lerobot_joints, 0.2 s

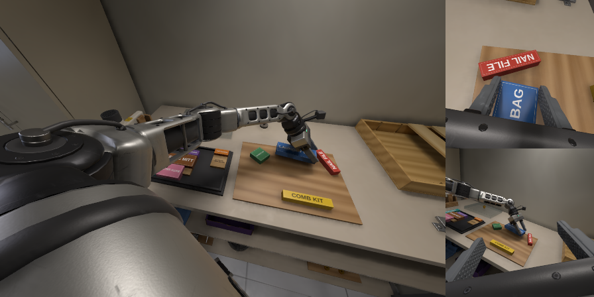R joints -4 27 62 137 -60 90 -51, 283 -287 330, 60 80 -7, 74 -52 43, 110. L joints 67 21 -72 49 -74 53 -58, 632 60 62, 25 -68 -69, -94 -35 0, 57. Torso joints 376. Base. Head 42 44. Camera 101 55 473, 54 48 -69, 67 -74 0
{"right_j1.pos": -4.1, "right_j2.pos": 27.2, "right_j3.pos": 62.4, "right_j4.pos": 136.5, "right_j5.pos": -60.4, "right_j6.pos": 90.0, "right_j7.pos": -51.0, "right_grip.pos": 100, "left_j1.pos": 67.5, "left_j2.pos": 20.9, "left_j3.pos": -71.6, "left_j4.pos": 49.3, "left_j5.pos": -74.2, "left_j6.pos": 53.3, "left_j7.pos": -58.1, "left_grip.pos": 52, "t1.pos": 375.9, "forward.pos": 0.0, "left.pos": 0.0, "turn_left.pos": 0.0, "pan.pos": 41.9, "tilt.pos": 44.0}

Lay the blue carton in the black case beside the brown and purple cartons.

{"right_j1.pos": -4.2, "right_j2.pos": 27.0, "right_j3.pos": 62.4, "right_j4.pos": 136.5, "right_j5.pos": -60.5, "right_j6.pos": 90.1, "right_j7.pos": -51.2, "right_grip.pos": 100, "left_j1.pos": 69.7, "left_j2.pos": 26.3, "left_j3.pos": -72.3, "left_j4.pos": 56.4, "left_j5.pos": -71.3, "left_j6.pos": 57.9, "left_j7.pos": -59.1, "left_grip.pos": 50, "t1.pos": 377.1, "forward.pos": -0.2, "left.pos": 0.0, "turn_left.pos": 0.0, "pan.pos": 41.8, "tilt.pos": 44.0}
